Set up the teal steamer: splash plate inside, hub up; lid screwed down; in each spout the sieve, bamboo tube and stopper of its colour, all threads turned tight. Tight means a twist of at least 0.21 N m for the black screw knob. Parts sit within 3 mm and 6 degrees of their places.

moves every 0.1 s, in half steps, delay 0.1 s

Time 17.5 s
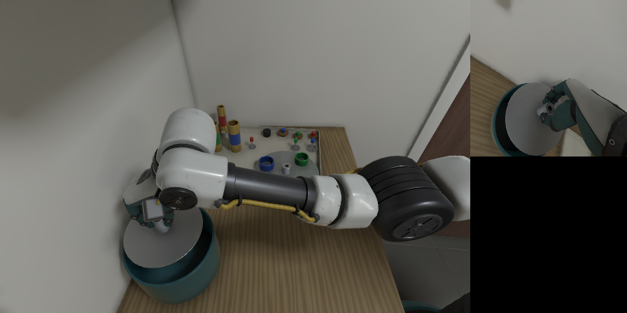C542 R453601315500600500401500516018t516530624i523562625m506564625r490543556l478542551e553574302

R504508499
hold
hold
hold
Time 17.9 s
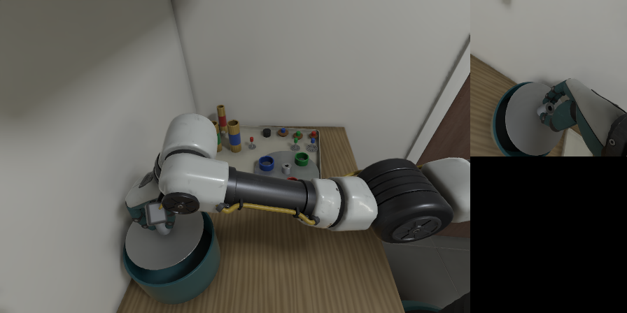C542 R453603315500600500401500516018t516530624i523562625m506564625r490543556l478542551e553576302

R503510498
R503526498
R503548498
R503560498t500513497m500493498
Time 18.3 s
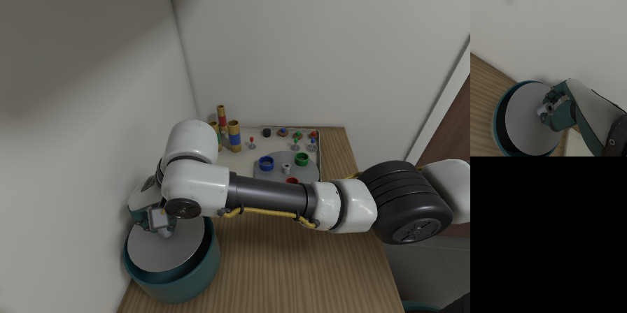C542 R453606315500600500401500516018t516530624i523562625m506564625r490543556l478542551e554577302

R503568498
R504568499
R502554499
R504542499
